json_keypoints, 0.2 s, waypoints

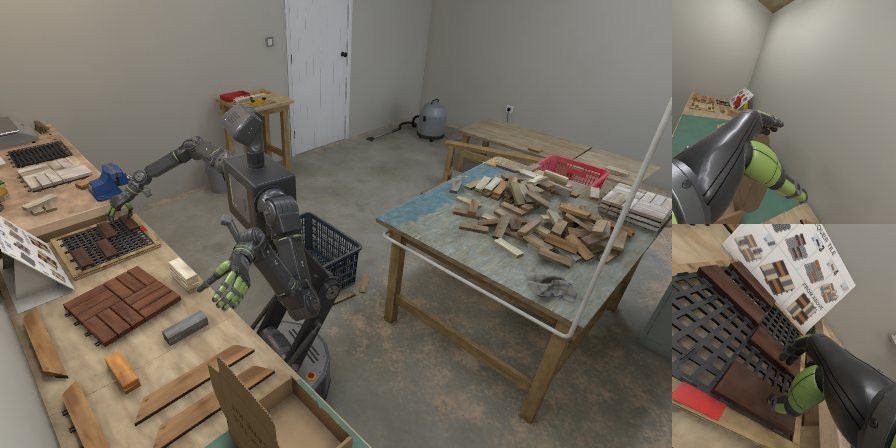R 454 -631 71, 19 -14 -97, 97 17 17, 55, tips 15 12 124, 24 82 125, 7 82 126, -10 40 66, -21 39 60. L 391 499 414, 92 20 -34, 8 -94 -35, 96, tips 15 12 123, 21 -106 124, 4 -106 125, -13 -107 122, -28 -104 102. Base. Camera 589 1326 1126, -48 -69 -54, -83 56 1
{"right": {"points": [431.0, -614.7, 187.5, 417.8, -637.5, 64.5, 490.8, -624.5, 77.3], "thumb": [15.0, 11.8, 123.9], "index": [23.8, 81.8, 125.4], "middle": [6.6, 82.4, 125.6], "ring": [-9.7, 39.9, 66.1], "little": [-21.1, 39.3, 59.6]}, "left": {"points": [281.4, 474.7, 455.3, 395.9, 444.9, 393.9, 386.9, 553.4, 434.0], "thumb": [15.1, 12.0, 123.1], "index": [21.1, -105.7, 124.2], "middle": [4.0, -106.3, 125.3], "ring": [-12.5, -106.9, 121.6], "little": [-28.2, -104.4, 102.2]}, "base": [0.0, 0.0, 0.000]}

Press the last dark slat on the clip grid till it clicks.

{"right": {"points": [434.3, -615.6, 186.9, 421.7, -637.6, 63.6, 495.2, -624.4, 77.1], "thumb": [14.3, 11.3, 124.0], "index": [23.7, 81.9, 125.6], "middle": [6.6, 82.6, 125.9], "ring": [-9.8, 40.8, 65.9], "little": [-21.5, 39.3, 58.5]}, "left": {"points": [281.3, 475.8, 455.3, 395.7, 445.4, 393.9, 387.1, 554.0, 433.7], "thumb": [15.0, 11.9, 123.1], "index": [21.1, -105.6, 124.2], "middle": [4.0, -106.2, 125.3]}, "base": [0.2, -0.4, 0.000]}
